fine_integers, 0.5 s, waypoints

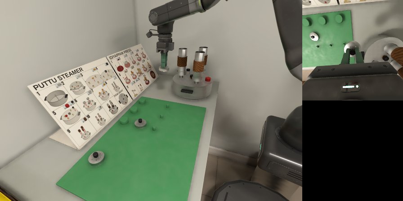R 672 -62 230, 3 1 -100, 23 -97 0, 16. Base. Camera 254 604 468, 53 -68 -50, -80 -59 -4
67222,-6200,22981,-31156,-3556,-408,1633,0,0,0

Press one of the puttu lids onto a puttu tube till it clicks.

60914,-22800,31418,-31082,-3561,-1431,43,0,-6,-3
